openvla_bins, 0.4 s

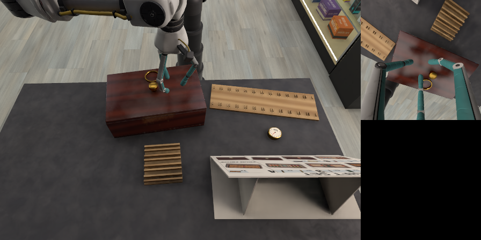R -25 -116 678, -2 52 85, -100 1 -3, 49, tips 0 -31 200, 26 15 199, -27 15 200. Base. Camera 1541, -2 -53 -85

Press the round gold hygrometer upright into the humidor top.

199 149 125 128 141 146 76 128 127 128 128 129 128 127 128 128 128 128 128
